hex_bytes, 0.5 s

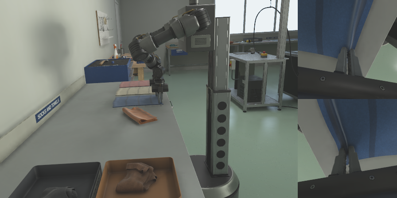R 40 485 1837, 0 100 0, -100 0 -3, 8. L 54 486 1640, 0 100 0, 100 0 3, 5. Base. Camera 1321, -1 27 96, 100 5 0

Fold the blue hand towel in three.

7FF80380E8038077F6F4F800800800800800800FFF800800800
